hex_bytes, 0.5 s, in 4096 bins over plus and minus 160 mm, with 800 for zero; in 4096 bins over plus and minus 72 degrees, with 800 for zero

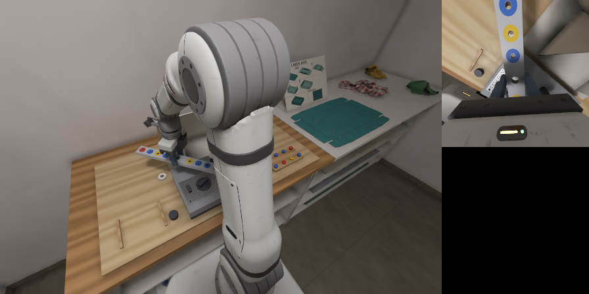R -164 496 460, -1 100 1, 29 0 96, 38. Base. Camera 660, 0 69 73, 100 0 0

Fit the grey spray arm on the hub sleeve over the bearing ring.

4D2AB65837FC7FD5C1C36800800800
